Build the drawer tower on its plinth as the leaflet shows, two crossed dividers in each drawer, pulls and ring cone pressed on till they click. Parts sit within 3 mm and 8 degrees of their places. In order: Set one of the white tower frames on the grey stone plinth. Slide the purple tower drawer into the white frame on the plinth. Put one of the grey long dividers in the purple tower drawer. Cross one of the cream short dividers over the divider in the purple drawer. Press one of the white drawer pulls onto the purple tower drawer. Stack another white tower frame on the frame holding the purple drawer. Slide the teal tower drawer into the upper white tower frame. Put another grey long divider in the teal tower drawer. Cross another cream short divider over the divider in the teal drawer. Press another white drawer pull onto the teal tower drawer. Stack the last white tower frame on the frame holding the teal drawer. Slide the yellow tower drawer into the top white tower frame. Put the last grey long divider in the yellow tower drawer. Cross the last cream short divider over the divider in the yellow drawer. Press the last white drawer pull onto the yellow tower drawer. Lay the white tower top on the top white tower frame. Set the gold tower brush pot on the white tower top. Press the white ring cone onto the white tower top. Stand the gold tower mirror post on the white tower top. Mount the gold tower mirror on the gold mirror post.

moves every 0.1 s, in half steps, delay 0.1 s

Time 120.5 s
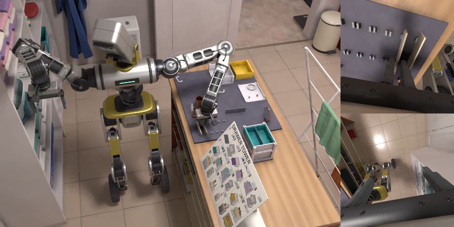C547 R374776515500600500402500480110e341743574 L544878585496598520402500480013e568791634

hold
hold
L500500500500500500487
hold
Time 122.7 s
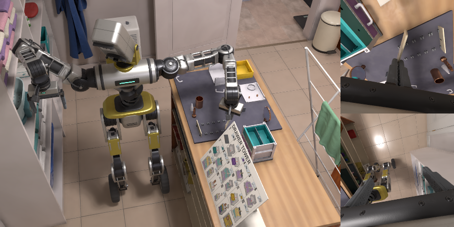C547 R374776515500600500402500480110e341744574 L578847568511597520414499551002e569793630

L598468450500562496500
L596466450500562496500
L596466450500560496500
L594470452500558496500
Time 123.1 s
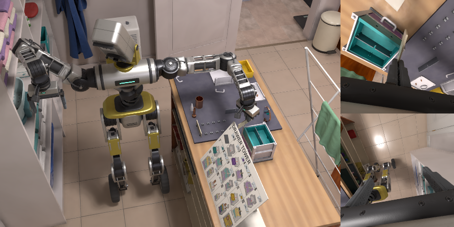C547 R374776515500600500402500480110e341744574 L598840557519597514444499583002e571798620

L582484458500552496500
L564502464500542496500
L540532478500526496500
L520556488500512498500
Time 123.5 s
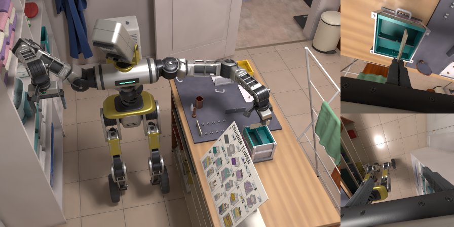C547 R374776515500600500402500480110e341744574 L613838549524597506475500597002e572801610

L508558498
L504544500
L502524500
hold
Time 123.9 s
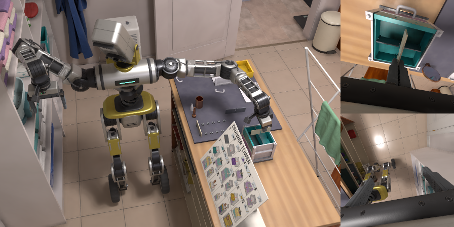C547 R374776515500600500402500480110e341744574 L615848548524597506478499598002e572803610

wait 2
L498502500
L498506500498500498500
L500510500
L500510500
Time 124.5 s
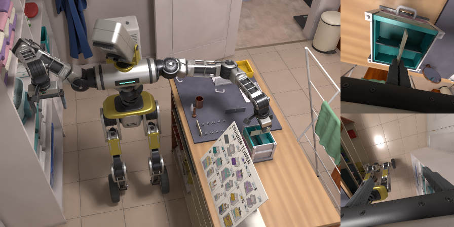C547 R374776515500600500402500480110e341744574 L615849548525597505478500598002e572803611

L498508500
L496508500
L498508500
L500508500
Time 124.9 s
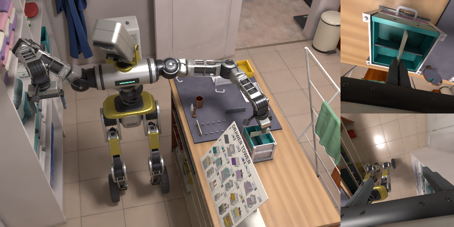C547 R374776515500600500402500480110e341744574 L614851548525597505478501598002e572803612

L500508500500500502500
L500510500500500504500
L502510500500500506500
L502512500498500506500
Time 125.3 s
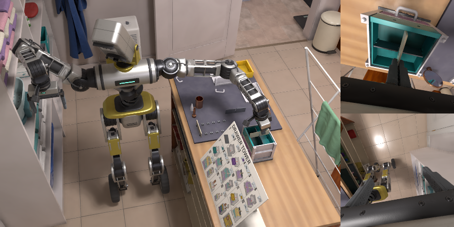C547 R374776515500600500402500480110e341744574 L614853548524597505478500598002e572803611

L502512500498500506500
L502510500
L500508500
hold
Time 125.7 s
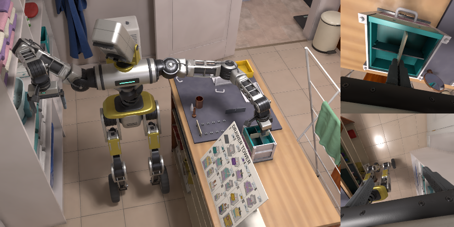C547 R374776515500600500402500480110e341744574 L615855548520598504478500598002e572804611

hold
L500500498
L500502498
L500506500
